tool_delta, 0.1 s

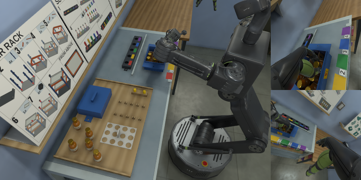R 462 612 1263, 0 100 0, -88 0 48, 96, tips 15 -12 123, 21 106 124, 4 106 125, -13 107 122, -28 104 102. L 195 867 1121, 4 100 -1, 52 -2 -85, 18, tips 15 -29 124, 24 -62 125, 7 -64 125, -10 -42 57, -22 -42 52. Base. Camera 1778, 0 75 66, 100 0 0

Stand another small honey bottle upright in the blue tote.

R500500500500500500500 L500500500500500500486t500499500i500501500m500501500r500500500l501501499 B500500500
